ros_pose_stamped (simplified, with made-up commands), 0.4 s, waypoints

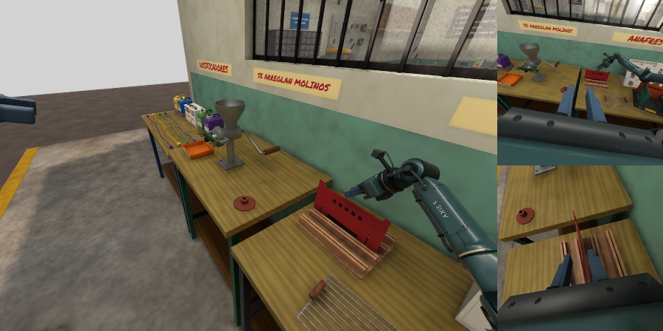R 636 -384 207, 58 33 -74, 50 -87 0, 30. L 401 283 561, 56 -76 -32, -82 -55 -13, 22. Base. Camera 119 -5 636, 86 -5 -52, -5 -100 0
right_pose: {position: {x: 0.6360, y: -0.3836, z: 0.2072}, orientation: {x: -0.903, y: -0.239, z: -0.345, w: 0.093}}
right_gripper: {position: 0.0301}
left_pose: {position: {x: 0.4008, y: 0.2827, z: 0.5612}, orientation: {x: 0.698, y: -0.417, z: 0.537, w: 0.226}}
left_gripper: {position: 0.0221}
base: {forward: 0.0000, left: 0.0000, turn_left: 0.000}

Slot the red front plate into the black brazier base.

right_pose: {position: {x: 0.6371, y: -0.3824, z: 0.1520}, orientation: {x: -0.904, y: -0.235, z: -0.346, w: 0.092}}
left_pose: {position: {x: 0.4007, y: 0.2826, z: 0.5612}, orientation: {x: 0.698, y: -0.417, z: 0.537, w: 0.226}}
base: {forward: -0.0001, left: 0.0000, turn_left: 0.000}
